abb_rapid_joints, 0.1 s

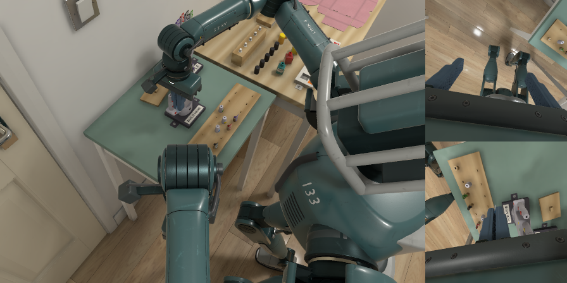R joints 113 44 -104 104 -73 89 -15, 447 -189 189, 0 1 -100, 95 -30 0, 3. L joints 135 45 -98 118 -51 97 -107, 316 156 310, 0 0 -100, 0 -100 0, 110. Torso joints 314. Base. Camera 259 336 877, 9 -53 -84, -97 -25 5
T_ROB_R: MoveAbsJ [113.1,44.4,-103.7,103.7,-73.3,88.7,-15.2], vmax, fine, tool0;
T_ROB_R: g_MoveTo 2.5;
T_ROB_L: MoveAbsJ [134.9,45.3,-97.7,118.5,-50.8,96.6,-106.6], vmax, fine, tool0;
T_ROB_L: g_MoveTo 110.0;
Set_torso [314.0];
Set_base [0.0,0.0,0.0];

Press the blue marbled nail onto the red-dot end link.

T_ROB_R: MoveAbsJ [116.2,45.7,-105.1,96.7,-72.0,92.1,-23.2], vmax, fine, tool0;
T_ROB_R: g_MoveTo 0.0;
T_ROB_L: MoveAbsJ [134.9,45.3,-97.7,118.3,-50.7,96.7,-106.7], vmax, fine, tool0;
Set_base [-0.1,0.0,0.0];
